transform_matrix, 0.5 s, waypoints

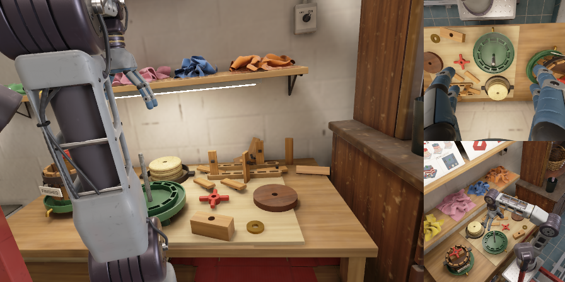R 596 83 366, 0 0 -100, 0 100 0, 126, tips 18 -74 147, 18 74 147, -18 74 147, -18 -74 147. Base. Camera -54 -240 458, 94 14 -31, 11 -99 -11
matrix: -1.000 0.000 0.001 0.596 0.000 1.000 0.000 0.083 -0.001 0.000 -1.000 0.366; gripper: 0.126; thumb: 0.018 -0.074 0.147; index: 0.018 0.074 0.147; middle: -0.018 0.074 0.147; ring: -0.018 -0.074 0.147
base: 0.000 0.000 0.000

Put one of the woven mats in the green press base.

matrix: -1.000 0.000 0.000 0.594 0.000 1.000 0.000 0.083 0.000 0.000 -1.000 0.239
